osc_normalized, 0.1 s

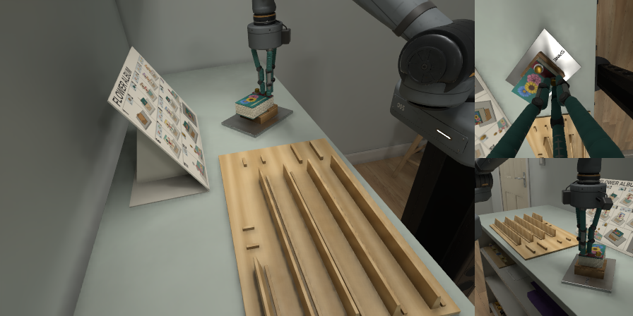R 393 -341 97, 0 0 -100, -85 -53 0, 14. Camera 606 514 461, -9 -81 -58, -98 17 -9

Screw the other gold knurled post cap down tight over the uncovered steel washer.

[0.000, 0.000, 0.000, 0.000, 0.000, 0.000, 0.59]
